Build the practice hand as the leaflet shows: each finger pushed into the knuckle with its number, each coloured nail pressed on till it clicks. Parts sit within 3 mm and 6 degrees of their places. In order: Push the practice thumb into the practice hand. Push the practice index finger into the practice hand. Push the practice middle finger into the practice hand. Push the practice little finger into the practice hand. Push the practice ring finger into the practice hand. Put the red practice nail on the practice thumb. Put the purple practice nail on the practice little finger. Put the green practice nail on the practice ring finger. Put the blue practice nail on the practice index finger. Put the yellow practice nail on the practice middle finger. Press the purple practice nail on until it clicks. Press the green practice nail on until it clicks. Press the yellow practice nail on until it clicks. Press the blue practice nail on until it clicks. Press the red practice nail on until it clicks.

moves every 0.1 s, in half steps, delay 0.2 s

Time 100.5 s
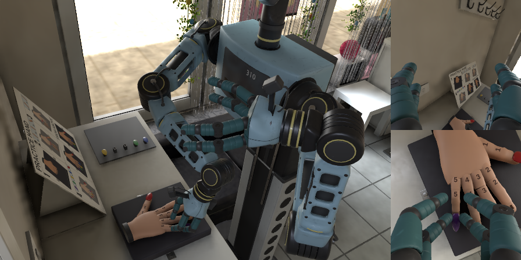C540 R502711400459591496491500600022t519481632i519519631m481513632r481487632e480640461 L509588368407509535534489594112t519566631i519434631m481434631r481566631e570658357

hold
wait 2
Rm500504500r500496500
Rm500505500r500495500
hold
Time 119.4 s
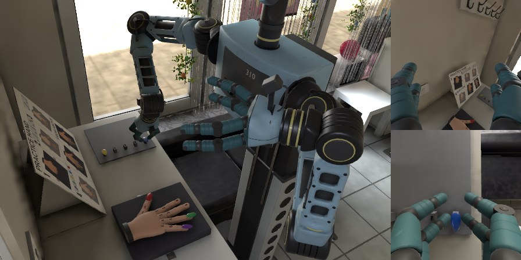C540 R464717504480591536588500548024t519480631i519520631m481516631r481485631e463630549 L509588369407510535534489594112t519566631i519434631m481434631r481566631e570658357

Rm500493498r500507498
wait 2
R502492502
R502484502
R502468500
R502456500
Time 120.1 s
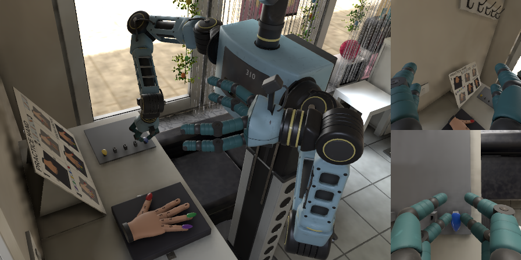C540 R464716504480591536588500548024t519480631i519520631m481514632r481486632e463629550 L509588369407510535534489594112t519566631i519434631m481434631r481566631e570658357

R502452500
R502458500
R502472502
hold
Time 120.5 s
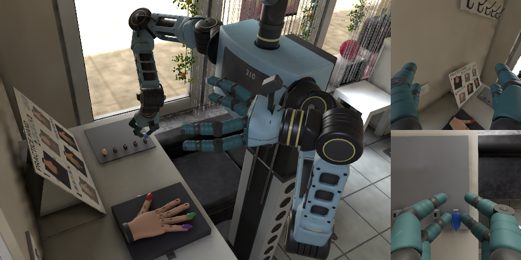C540 R464709504480591536588500548024t519480631i519520631m481514632r481486632e465627553 L509588369407510535534489594112t519566631i519434631m481434631r481566631e570658357

hold
hold
hold
R502484500
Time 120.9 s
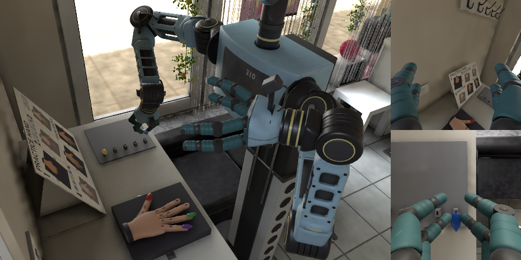C540 R464707504480591536588500548024t519480631i519520631m481514632r481486632e465626553 L509588369407510535534489594112t519566631i519434631m481434631r481566631e570658357

R503472496500498500500
R510468475500486500500
R516476450500468500500e469496453
R525484419500450500500
R530492395500436500500
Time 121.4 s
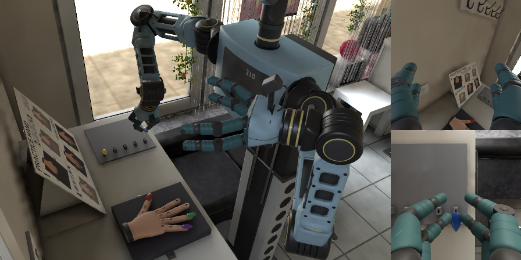C540 R465703501479591535586500552024t519480631i519520631m481514632r481486632e463626551 L509588369407510535534489594112t519566631i519434631m481434631r481566631e570658357

R537498380500426500500
R542500373500420500500
R546500372498418500500
R550498370498418500500e478502369
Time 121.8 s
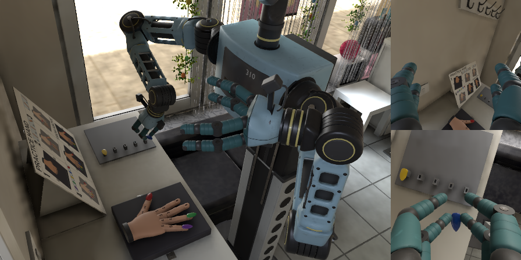C540 R469701484467591526561500579024t519480631i519520631m481514632r481486632e454628531 L509588369407510534533489594112t519566631i519434631m481434631r481566631e570658357

R552498370498418500500
R554498371498416500500
R556500373498416498500
R558500373498416498500
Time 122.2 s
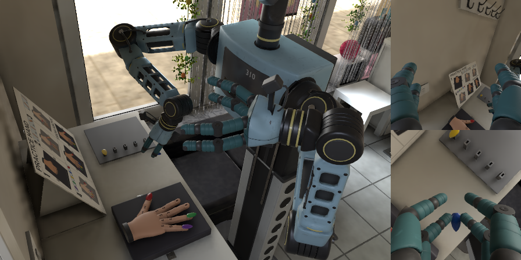C540 R477701461459591508518499598024t519480631i519520631m481514632r481486632e452629509 L509588369407510534533489594112t519566631i519434631m481434631r481566631e570658357

R562498376498416500500
R563498380496418499500
R562498388496424499500
R553502403496432497500
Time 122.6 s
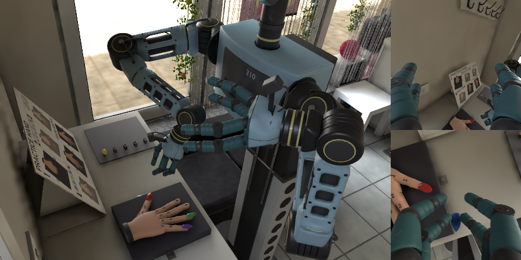C540 R487702439460591489470498595024t519480631i519520631m481514632r481486632e455628492 L509588369407510534533489594112t519566631i519434631m481434631r481566631e570658357

R539520429498450498500
R525540457498468498500
R511548481
R503544494
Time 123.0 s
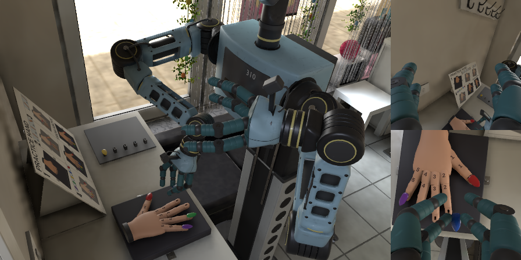C540 R496703423467591476438499579024t519480631i519520631m481514632r481486632e459628483 L509588368407510534533489594112t519566631i519434631m481434631r481566631e570658357

R500528500
hold
R501504504
hold
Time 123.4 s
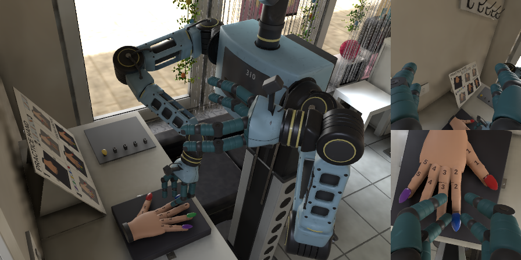C540 R496710422469591474435499576024t519480631i519520631m481514632r481486632e460631482 L509588369407510535534489594112t519566631i519434631m481434631r481566631e570658357

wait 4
R499498504
hold
hold
hold
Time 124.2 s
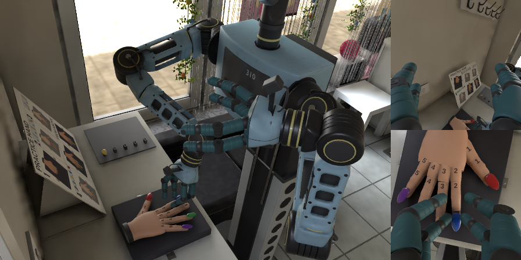C540 R497710422469591474435500576024t519480631i519520631m481514632r481486632e460631482 L509588368407509535534489594112t519566631i519434631m481434631r481566631e570658357

R500504502
R500506502
R500510502
R502508502
R502508502498502502500
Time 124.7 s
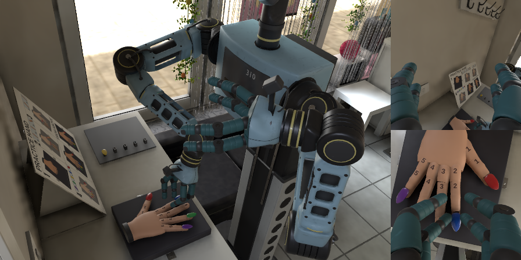C540 R496711422469591474435500576024t519480631i519520631m481514632r481486632e460632482 L509588368407509535534489594112t519566631i519434631m481434631r481566631e570658357

R502504500498506502500
R502502500500506500500
hold
R502500502500502500500
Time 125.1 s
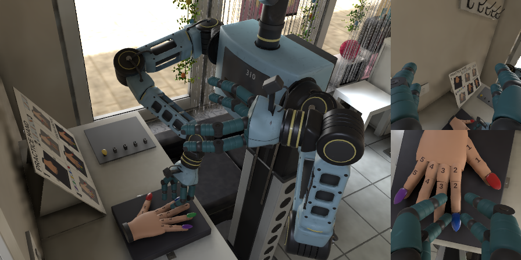C540 R496712422468591473436500577024t519480631i519520631m481514632r481486632e460633482 L509588369407510535534489594112t519566631i519434631m481434631r481566631e570658357

hold
hold
hold
Rm500503500r500497500
Rm500504500r500496500
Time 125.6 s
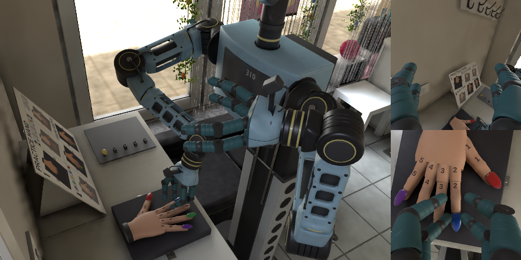C540 R497712422468591474437500578024t519480631i519520631m481514632r481486632e460633482 L509588368407509535534489594112t519566631i519434631m481434631r481566631e570658357

Rm500505500r500495500
Rm500502500r500498500
Rm500499500r500501500
hold
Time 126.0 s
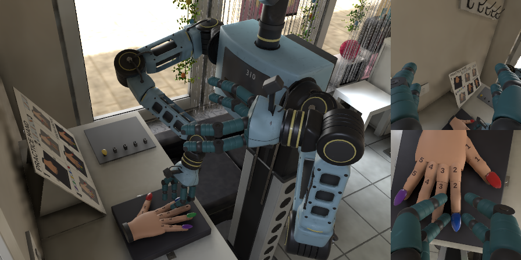C540 R497712422468591474437500578024t519480631i519520631m481518632r481482632e461633482 L509588368407509535534489594112t519566631i519434631m481434631r481566631e570658357

hold
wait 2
R501484504m500504500r500496500
R505466507e496480499
R504446513500502500500e489466506
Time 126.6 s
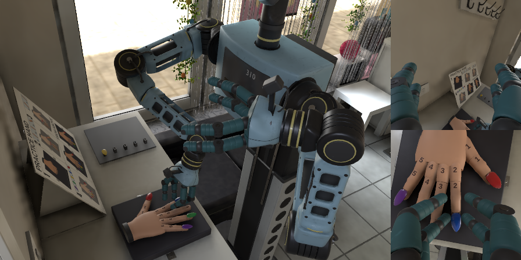C540 R497712422468591474437500578024t519480631i519520631m481517632r481483632e460633482 L509588368407509535534489594112t519566631i519434631m481434631r481566631e570658357

R497436520500508500500
R470450540500528500500
R438470559500548500500
R411490579500564500500
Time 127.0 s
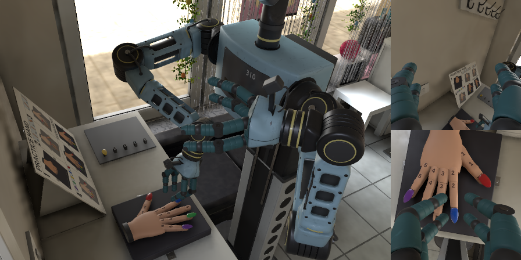C540 R496703424466591475441500581024t519480631i519520631m481520632r481480632e458628484 L510588368407509535534489594112t519566631i519434631m481434631r481566631e570658357

R397498589500574500500
R390500596502578502500
R390500598502580502500
R392500599502582502500
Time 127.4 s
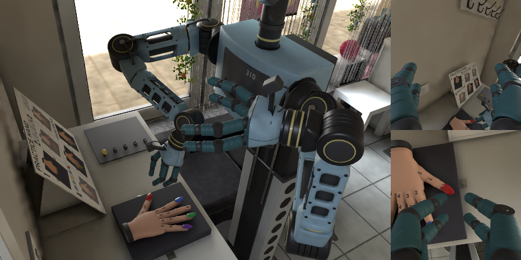C540 R479701438460591490477501597024t519480631i519520631m481521632r481480632e453627498 L509588369407509535534489594112t519566631i519434631m481434631r481566631e570658357

R392500599502582502500e492488590
R392500599502582502500e499492587
R392500597502580502500e503492583
R394500597502580500500e506492576
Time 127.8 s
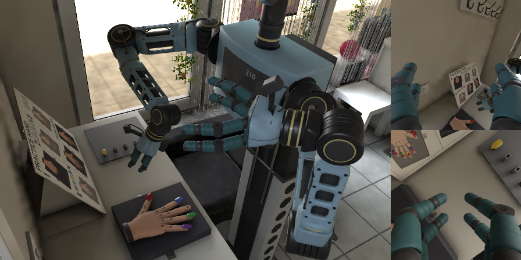C540 R461701454459591509523500597024t519480631i519520631m481521632r481480632e452626514 L509588369407509535534489594112t519566631i519434631m481434631r481566631e570658357

R394500597502580500500
R396500597502582502500
R398500594502580502500
R413512582502568502500
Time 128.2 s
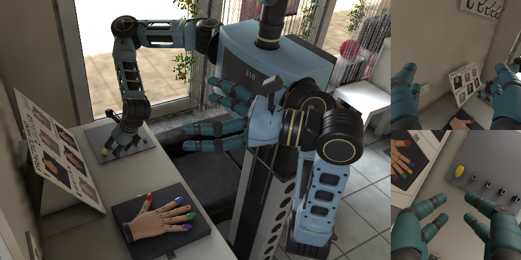C540 R443701471468591527564500577024t519480631i519520631m481521632r481480632e453625527 L509588369407510535534489594112t519566631i519434631m481434631r481566631e570658357

R431524564502552502500
R459534540502532502500
R481538519
R495528505
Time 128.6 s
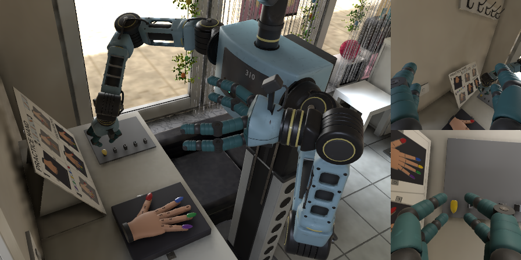C540 R431705482479590537586500551024t519480631i519520631m481521632r481480632e454626532 L509588369407510535534489594112t519566631i519434631m481434631r481566631e570658357

R502516502
hold
R502500502498500500500
hold
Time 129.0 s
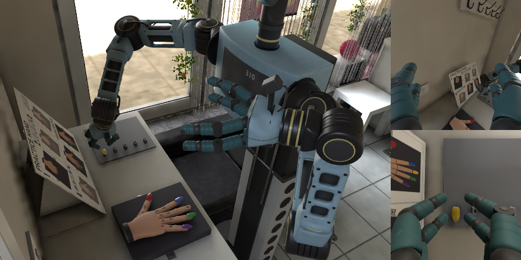C540 R430708483479590538587500549024t519480631i519520631m481521632r481480632e454628531 L509588369407510535534489594112t519566631i519434631m481434631r481566631e570658357

hold
R502508500
R502520498500502500500
R502532498
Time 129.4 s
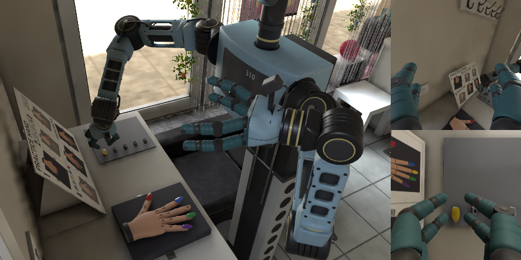C540 R430709483479591537587500549024t519480631i519520631m481521632r481480632e454628531 L509588369407510535534489594112t519566631i519434631m481434631r481566631e570658357

R502536500
R502534500
R502526500
hold
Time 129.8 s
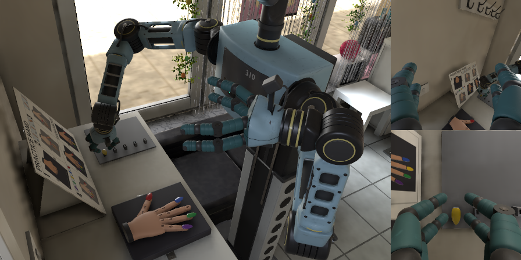C540 R430714483480590538588500548024t519480631i519520631m481521632r481480632e454630529 L509588369407510535534489594112t519566631i519434631m481434631r481566631e570658357

hold
hold
hold
R502500502
Rm500494500r500506500
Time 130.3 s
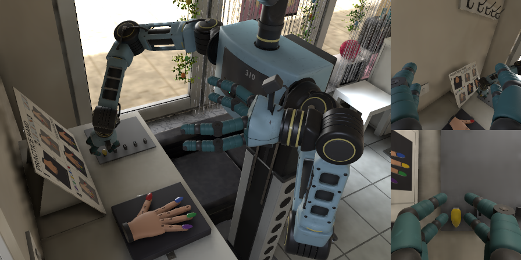C540 R430716483480590537588500548024t519480631i519520631m481521632r481480632e454631529 L509588369407510535534489594112t519566631i519434631m481434631r481566631e570658357

Rm500493499r500506499
Rm500493499r500507499
Rm500493499r500507499
Rm500493499r500507499
hold
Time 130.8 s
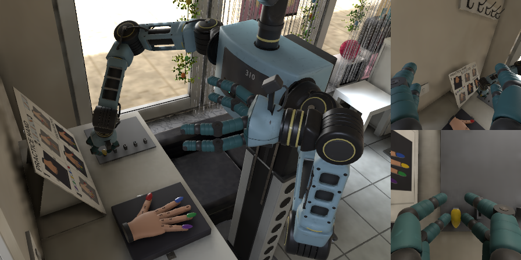C540 R430717483480590537588500548024t519480631i519520631m481515631r481485631e454631529 L509588369407510535534489594112t519566631i519434631m481434631r481566631e570658357

Rm500493498
Rr500506498
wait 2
R502492500
R502482500
R502468500
R502456502
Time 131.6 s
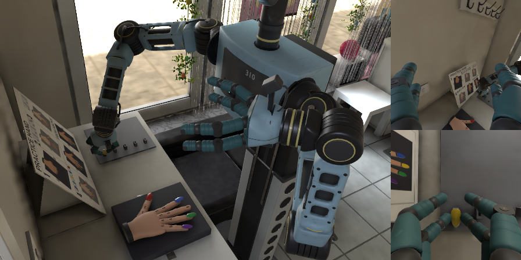C540 R430715483480591537588500548024t519480631i519520631m481514632r481486632e454631529 L509588369407510535534489594112t519566631i519434631m481434631r481566631e570658357

R502452502
R502456502
R502470502
hold
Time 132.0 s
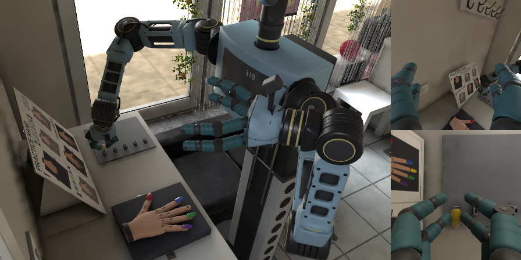C540 R430708483479591537588500548024t519480631i519520631m481514632r481486632e454628531 L509588369407510535534489594112t519566631i519434631m481434631r481566631e570658357

hold
hold
hold
hold
hold
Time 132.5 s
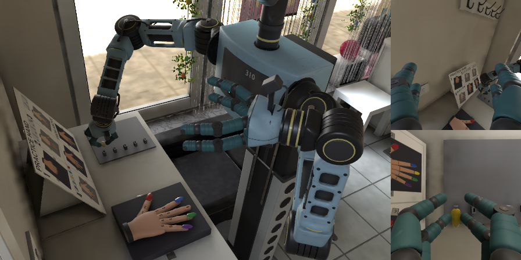C540 R430707483480590537588500548024t519480631i519520631m481514632r481486632e454627532 L509588369407510535534489594112t519566631i519434631m481434631r481566631e570658357

R502500500
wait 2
R504482501
R509468495500496500500e498482500
R530466478500484500500
R555476458500468500500
R583488432500452500500
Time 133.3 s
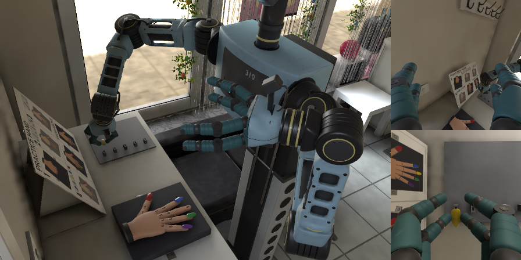C540 R431703481478591537586500551024t519480631i519520631m481514632r481486632e454625532 L509588369407510535534489594112t519566631i519434631m481434631r481566631e570658357

R600494416500440500500
R612498406500434500500
R616500405500432500500
R618500405500432500500e493506404
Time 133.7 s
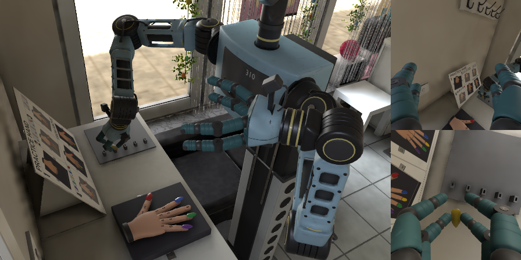C540 R446701468468590528566500575024t519480631i519520631m481514632r481486632e453626524 L509588369407510535534489594112t519566631i519434631m481434631r481566631e570658357

R618500405500432498500
R616500405500434498500
R616500405498434498500
R618500403498432500500
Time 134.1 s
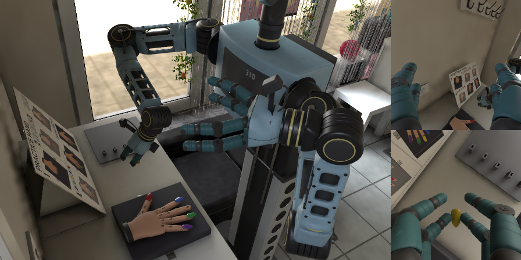C540 R465701452459590515532499595024t519480631i519520631m481514632r481486632e452627507 L509588369407510535534489594112t519566631i519434631m481434631r481566631e570658357

R620498403498432500500
R620498403498432500500
R618500405498432498500
R613500410498436498500
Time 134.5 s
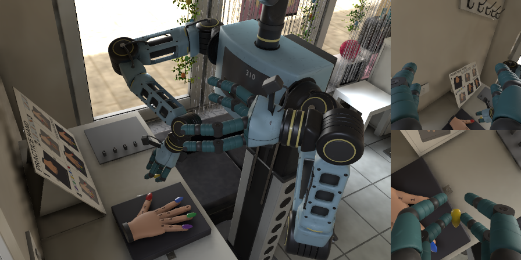C540 R485701435456590498494499600024t519480631i519520631m481514632r481486632e457629487 L509588368407510534533489594112t519566631i519434631m481434631r481566631e570658357

R604504419498440498500
R580520440498454498500
R553538460498470498500
R525548480498484500500
